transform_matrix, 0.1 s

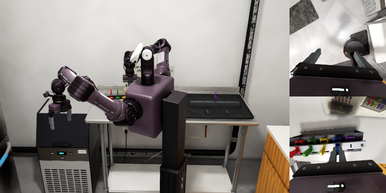R 455 -439 161, 0 -1 -100, -83 -56 0, 6. L 421 358 284, 1 6 -100, -7 -100 -6, 110. Base. Camera -591 1346 1067, 41 -81 -42, -89 -46 0
right matrix: 0.555 -0.832 0.001 0.455 -0.832 -0.555 -0.008 -0.439 0.008 0.003 -1.000 0.161; gripper: 0.006
left matrix: 0.997 -0.072 0.013 0.421 -0.072 -0.996 0.059 0.358 0.008 -0.060 -0.998 0.284; gripper: 0.110
base: 0.000 0.000 0.000

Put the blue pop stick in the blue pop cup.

right matrix: 0.555 -0.832 0.006 0.456 -0.832 -0.555 -0.011 -0.441 0.012 0.001 -1.000 0.160; gripper: 0.024
left matrix: 0.997 -0.078 0.010 0.421 -0.078 -0.995 0.056 0.356 0.005 -0.057 -0.998 0.283
